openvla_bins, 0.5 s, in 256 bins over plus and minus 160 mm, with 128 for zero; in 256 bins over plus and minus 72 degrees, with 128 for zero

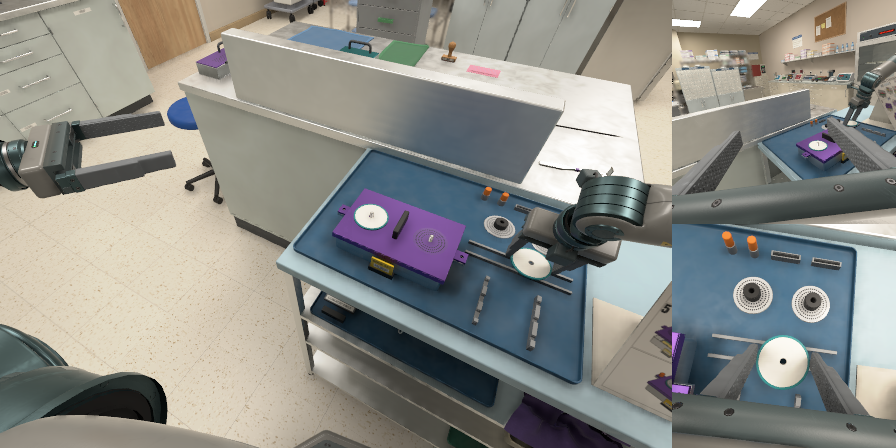R 413 72 654, 18 36 92, 87 37 -32, 79. L -284 -139 506, 89 -30 35, 46 64 -61, 128. Base. Camera 596, 0 -66 -76

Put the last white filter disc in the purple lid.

48 97 119 128 128 128 148 128 128 128 128 128 128 255 128 128 128
